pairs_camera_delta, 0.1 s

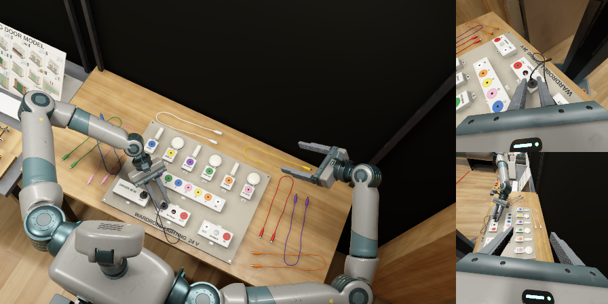R 216 17 1528, -72 -21 66, 57 -72 40, 100. L -245 192 1762, 34 84 42, -81 49 -32, 27. Base. Camera 1751, 11 -42 -90

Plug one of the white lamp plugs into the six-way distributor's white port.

R: position x=+0 y=+0 z=+1 rotation rx=+0.0 ry=+0.0 rz=+0.0 | L: position x=-2 y=-5 z=-2 | base forward=+0 left=+0 turn_left=+0.0
